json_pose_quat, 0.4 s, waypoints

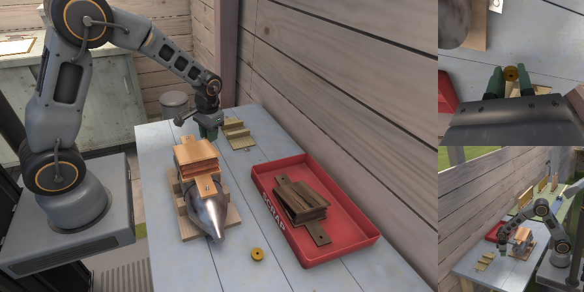R 460 134 71, 0 0 -100, -42 91 0, 26. Camera 290 -488 564, 24 73 -64, 95 -32 -1
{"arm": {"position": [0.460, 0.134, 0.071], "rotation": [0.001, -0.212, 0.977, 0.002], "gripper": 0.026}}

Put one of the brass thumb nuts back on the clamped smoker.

{"arm": {"position": [0.454, 0.127, 0.136], "rotation": [0.000, -0.391, 0.920, -0.002], "gripper": 0.000}}
